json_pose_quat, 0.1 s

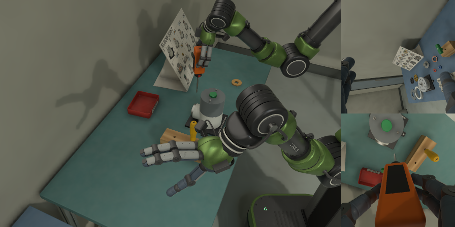R 589 -254 1199, 20 8 -98, -17 98 5, 35, tips 0 -27 144, 12 25 146, -12 25 147. L 717 391 1362, 92 25 -32, -30 -8 -95, 126, tips 0 75 145, 12 -74 147, -12 -74 147. Base. Camera 698 749 1888, 0 -72 -70, -100 -1 0
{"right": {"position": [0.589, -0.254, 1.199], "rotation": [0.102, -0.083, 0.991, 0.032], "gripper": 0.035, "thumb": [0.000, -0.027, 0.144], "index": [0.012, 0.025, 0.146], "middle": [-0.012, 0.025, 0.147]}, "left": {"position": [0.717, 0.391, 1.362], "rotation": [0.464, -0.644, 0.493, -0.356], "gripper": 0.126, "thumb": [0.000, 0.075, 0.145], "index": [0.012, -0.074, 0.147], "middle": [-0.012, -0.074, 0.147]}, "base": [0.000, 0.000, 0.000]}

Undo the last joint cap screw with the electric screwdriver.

{"right": {"position": [0.645, -0.240, 1.172], "rotation": [0.108, 0.008, 0.994, 0.021], "gripper": 0.020, "thumb": [0.000, 0.008, 0.127], "index": [0.012, -0.006, 0.134], "middle": [-0.012, -0.006, 0.134]}, "left": {"position": [0.718, 0.391, 1.362], "rotation": [0.463, -0.644, 0.494, -0.356]}}
